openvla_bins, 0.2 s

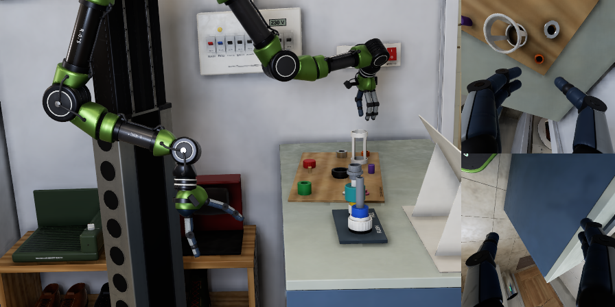R -36 213 1637, 60 79 17, 75 -62 23, 126, tips 0 -75 146, 12 74 147, -12 74 147. L 483 -142 2211, 5 96 26, -26 -24 94, 53, tips 0 35 146, 12 -34 147, -12 -35 147. Base. Camera 1500, -5 -97 -26

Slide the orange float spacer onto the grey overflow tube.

128 128 128 128 128 128 255 128 128 128 128 128 128 128 128 128 129 146 134 128 128 128 88 128 128 128 128 128 128 128 128 128 128 128 128
